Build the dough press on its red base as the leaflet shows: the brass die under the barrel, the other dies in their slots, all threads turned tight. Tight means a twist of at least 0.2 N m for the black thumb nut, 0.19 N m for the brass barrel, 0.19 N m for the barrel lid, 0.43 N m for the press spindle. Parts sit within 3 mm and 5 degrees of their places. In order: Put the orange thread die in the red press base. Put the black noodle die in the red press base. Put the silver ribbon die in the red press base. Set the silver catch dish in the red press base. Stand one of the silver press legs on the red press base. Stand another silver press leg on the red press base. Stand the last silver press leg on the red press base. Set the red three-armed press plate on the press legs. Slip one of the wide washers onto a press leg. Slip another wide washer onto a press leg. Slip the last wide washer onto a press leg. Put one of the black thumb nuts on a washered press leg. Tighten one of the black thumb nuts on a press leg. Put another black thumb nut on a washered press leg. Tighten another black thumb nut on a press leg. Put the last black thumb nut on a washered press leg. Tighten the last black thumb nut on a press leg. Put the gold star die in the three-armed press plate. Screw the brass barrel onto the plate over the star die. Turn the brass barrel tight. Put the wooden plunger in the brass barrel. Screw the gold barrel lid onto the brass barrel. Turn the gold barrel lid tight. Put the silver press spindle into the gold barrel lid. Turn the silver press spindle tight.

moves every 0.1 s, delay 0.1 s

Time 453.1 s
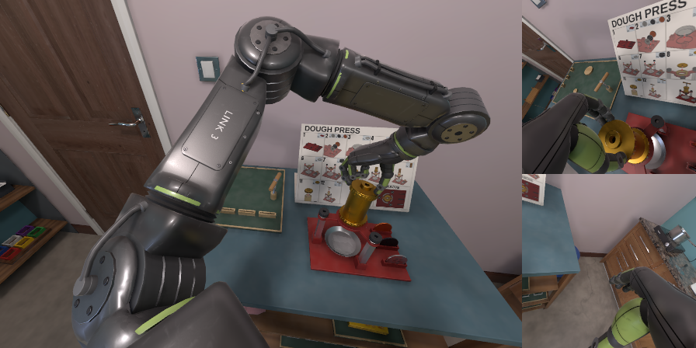C538 R625580236500600500578500563096t515488623i521606624m504606625r487607622l472604602e607568153 L563580345508600494557491418048t517487625i523423625m506423625r490457556l478458551e500513335 E551538

L500502501501557501500
L501502500501557500500
L502502499500557500500t501477496i500511498m500511497e463516518
L502501498501556500500
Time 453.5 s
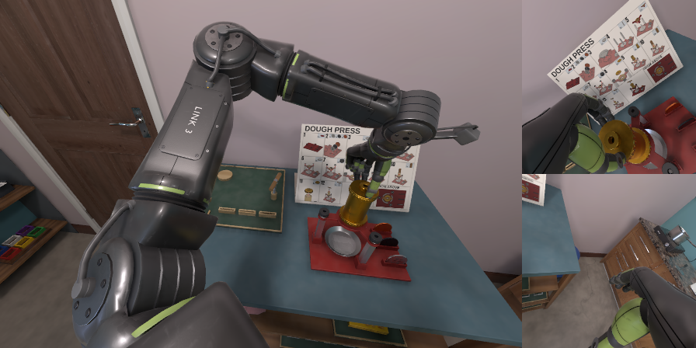C538 R625580236501600500578499563096t515488623i521606624m504606625r487607622l472604602e607568153 L564581344500600491476491403048t515487625i523423625m506423626r490457556l478458551e484516343 E551538

L501501498501553499500
L501501497501551499500e477522512
L500501497501549499500
L499501497500546499500
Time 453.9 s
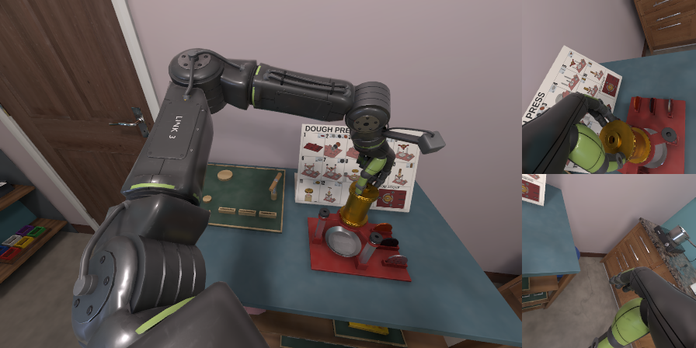C538 R625580236500600500578499563096t515488623i521606624m504606625r487607622l472604602e607568153 L566581343493600493414491451047t515487625i524424625m506424625r490457556l478458551e472524348 E551538

L499502497500545499500
L498502497500546499500
L497502498500548499500
L497502498500551500500
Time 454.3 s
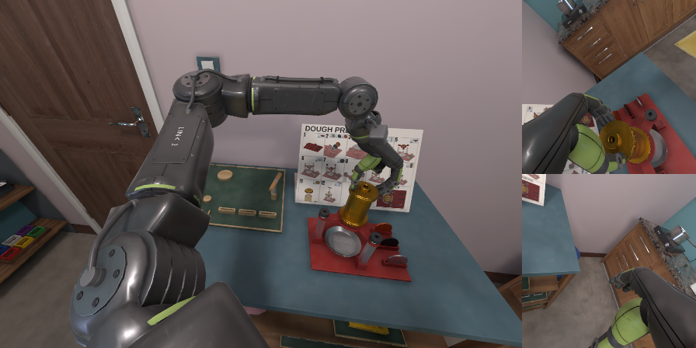C538 R625580236501600500578499563096t515488623i521606624m504606625r487607622l472604602e607568153 L566581342490600499402491517047t515486625i524424625m506424625r490457556l478458551e472533352 E551538

L496502498499554500500e529514500
L495502498499556499500e535510497
L495502498499557500500e541509493
L495502499499557500500e544506489
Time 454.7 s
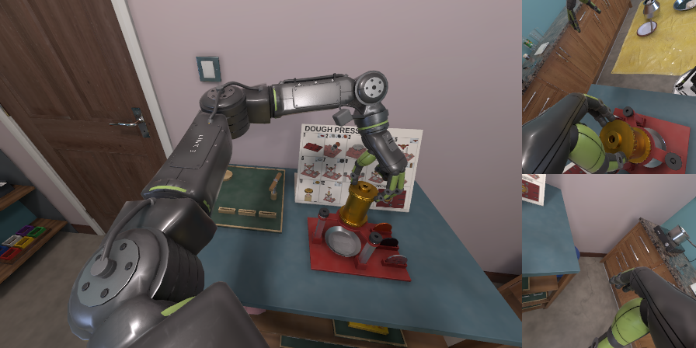C538 R625580236501600500578499563096t515488623i521606624m504606625r487607622l472604602e607568153 L565581341493600507444491582047t516486625i524423625m506424625r490457556l478458551e484539352 E551538

L494502500499557500500e544505487
L494502501499552500500e536502486
L495502502499547501500e532500486
L496502502500545501500e526486483
